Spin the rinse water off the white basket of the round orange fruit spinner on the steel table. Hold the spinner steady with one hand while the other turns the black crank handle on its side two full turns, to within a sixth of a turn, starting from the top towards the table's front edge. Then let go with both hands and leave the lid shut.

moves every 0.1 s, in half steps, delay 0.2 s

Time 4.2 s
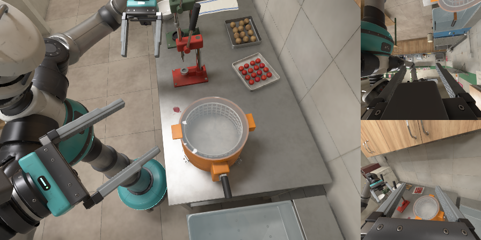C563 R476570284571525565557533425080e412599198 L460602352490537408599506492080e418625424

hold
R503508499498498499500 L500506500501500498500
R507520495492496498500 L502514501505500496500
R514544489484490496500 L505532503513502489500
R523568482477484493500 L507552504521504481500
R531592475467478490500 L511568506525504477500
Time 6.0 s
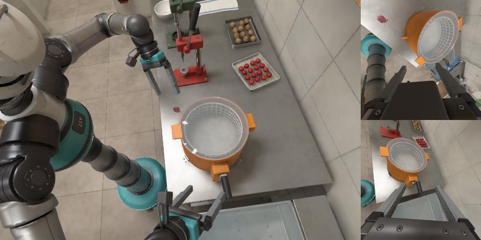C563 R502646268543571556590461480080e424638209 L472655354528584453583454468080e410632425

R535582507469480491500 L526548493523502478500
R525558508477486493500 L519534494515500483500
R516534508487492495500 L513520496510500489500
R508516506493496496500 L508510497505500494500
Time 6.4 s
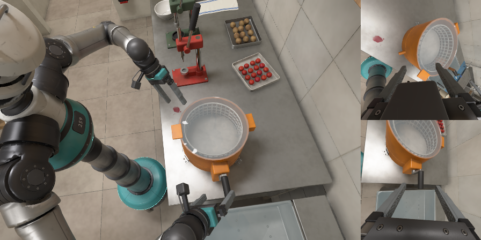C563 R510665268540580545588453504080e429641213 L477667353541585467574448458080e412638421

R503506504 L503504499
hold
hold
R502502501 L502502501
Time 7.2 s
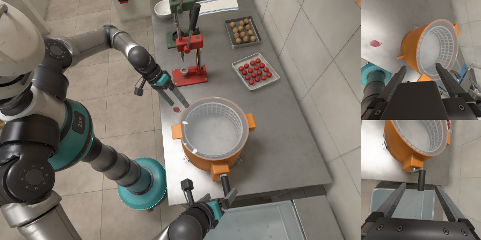C563 R514672270541582541587452511080e432644216 L480672352546584471571446455080e412641419

R526546520 L522540489
R521536515500500500479 L517534489500500500492
R516530513 L514526491
R511524510500502500461 L510520494500500500470
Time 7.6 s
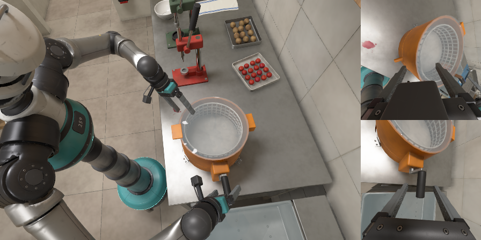C563 R519682273541582541587452510064e435648221 L485681349546584471571446455080e414646416

R507514508 L508514497
R504508505 L504508497
L503506499502498501500
hold
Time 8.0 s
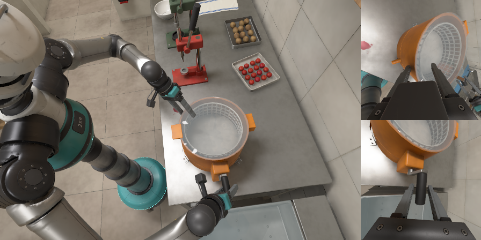C563 R521686276541582541587452510032e436650224 L487684348546584471571446456054e415648413

R504504497500500500496
hold
R501504498 L506508497502500501506
R493504496499500502500e493506501
R479506496500500504500
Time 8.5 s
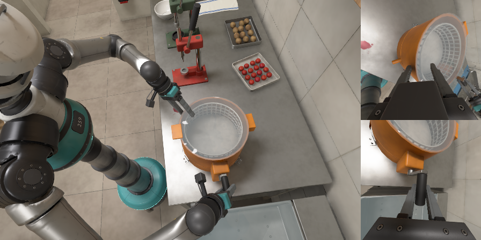C563 R521686276541582541587451510023e436651224 L487684348546584471571445456051e415649413

R456516493501500507500
R435530491500500509500
R424558490500500513508
R426586491500500518504
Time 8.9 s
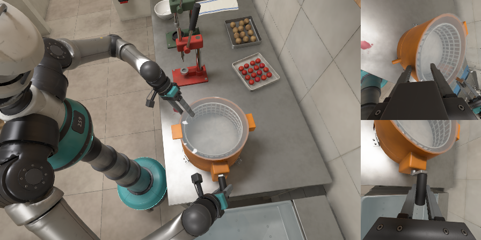C563 R518686275541582540587451510023e433651223 L487684348547584471571445456051e415649413

R451602495
R481600497501500507507
R509600500502502505504
R537594503502502501508
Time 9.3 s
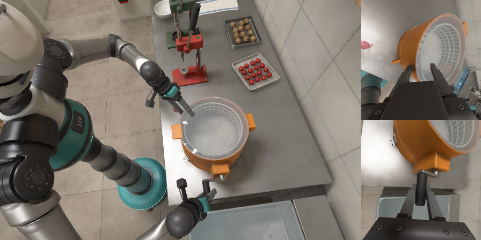C563 R505700274537584540589455511024e423653219 L487684348547584471571445456051e414649413

R564576506502502496505
R586554508501502494500
R601522509501502489500e563512562
R607488510502502488500e567498557
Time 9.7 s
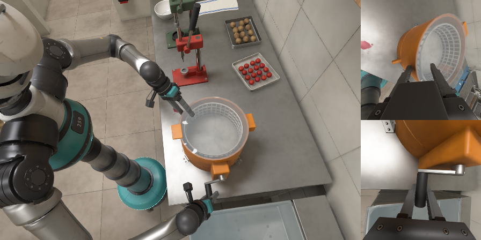C563 R510719274537584540589455511023e426659227 L487684348547584471571445456051e414649413

R610452509504500488507e569482545 L506510497501502503500
R604418508505500487506
R580396505501502489500
R545394501500502496505
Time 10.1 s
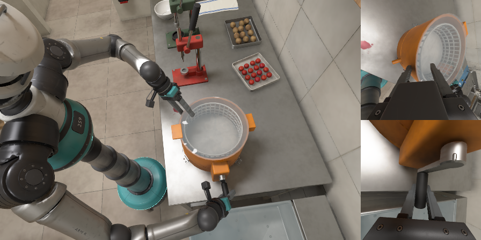C563 R528723277543581541586450510023e438661239 L487684348547584471571445456051e414649414

R507404499502500501500
R482410495502500505500
R458418494501500507500
R437432492502500510507
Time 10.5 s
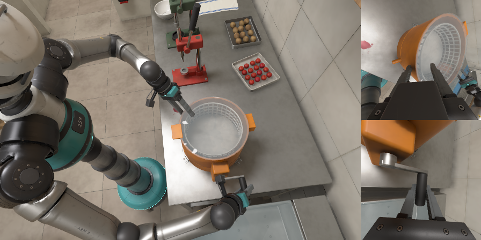C563 R539702278548578541583444510023e445654238 L487684348546584471571445456051e414649414

R417456491502500514504e458492451
R406484490502500514508e448498453
R400518489500500518505e442500456
R400548489501500521500e439504462
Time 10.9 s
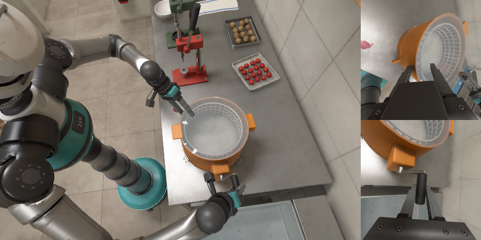C563 R527686276545580540584447510024e439651227 L487684348546584471571445456051e414649414

R414580492500500518507
R434598493501500516504
R463606497502500510506
R492606498
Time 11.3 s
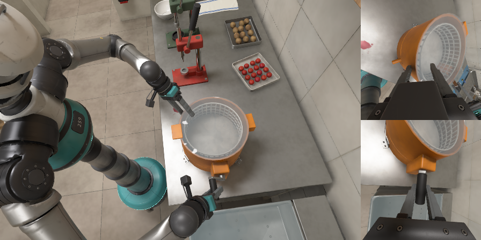C563 R508691274539583540588454511023e427651219 L487684348547584471571445456051e415649414

R521604502500502504500
R547592504501502498500
R571570507503502495500
R590544508502502492500
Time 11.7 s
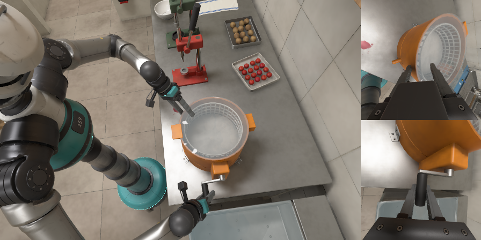C563 R505712274536584540589456511024e423657222 L487684348547584471571445456051e415649414

R601512509501502489508
R610482509503502490505
R605446509504500488500
R595416508502500488508e557472529
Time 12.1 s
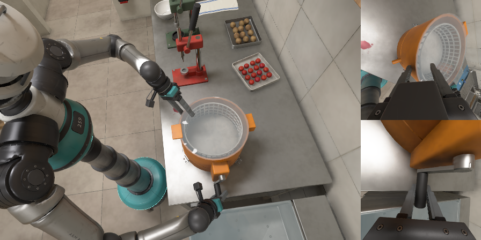C563 R520724276541582540587452511024e433661234 L487684348547584471571445456051e414649414

R565398504502502492500
R536394500502502496506
R500408496501500503504
R476414494502500505500
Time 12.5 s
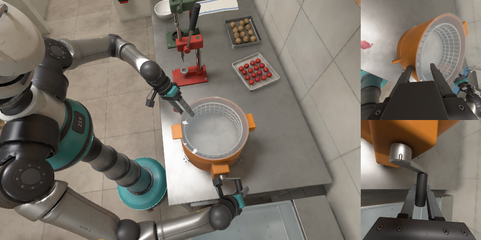C563 R539711278547578541583445510024e445656240 L487684348546584471571445456051e414648414

R453424491501500507507
R433436490501500512504
R430462491501500512500e465494459
R439486491502500510507
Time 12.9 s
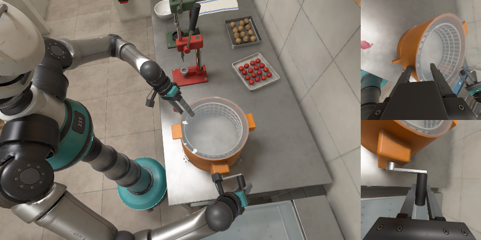C563 R535692277546579541583446510024e443652232 L487684348546584471571445456051e414648414

R454500494501500512504
R469510495
R486512497
R496512498503500504506
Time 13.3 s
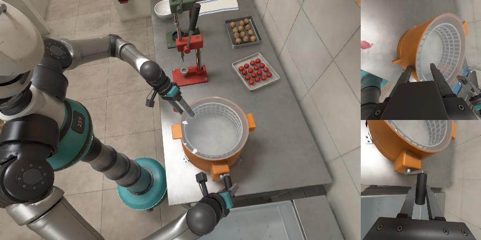C563 R522686276542581540586450510023e437651225 L487684348546584471571445456051e414648414

hold
hold
hold
hold
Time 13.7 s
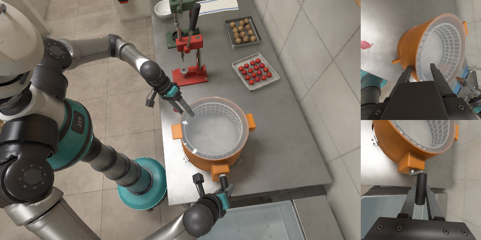C563 R520686276541581541587451510022e435651224 L487684348547584471571445456051e414648414

R501508498501502503540 L505508498502500501529
R500506496501502503540 L504504497
R497492492500500500540 L500494500
R489478490500500500540 L490478506502502501500
R480460483 L482458513
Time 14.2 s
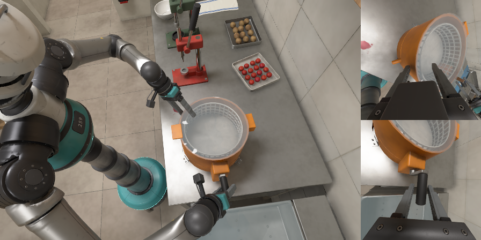C563 R520686275540582541587452510040e435651224 L488685348546584471572445456064e414649413

R474446476 L479442514
R469432468 L473432518
R464426466 L470426518
R466426466e481464468 L470426518
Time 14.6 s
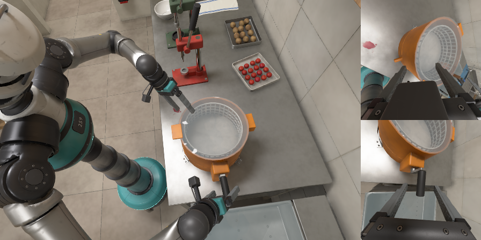C563 R516678271541582541587452510076e433647219 L484677350546584472571446455080e414645416

R471432469e484468474 L473434518
R477446475 L479446514
R481462481 L486462511
R489480490 L493480505
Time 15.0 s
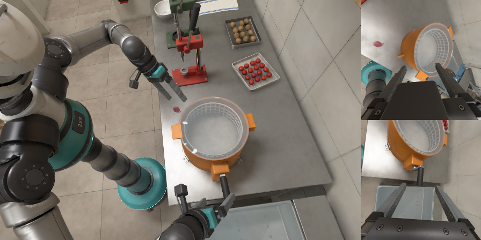C563 R509662264541582541587452509080e429639211 L478661354546584472571446455080e413636422

hold
R502500501
hold
hold
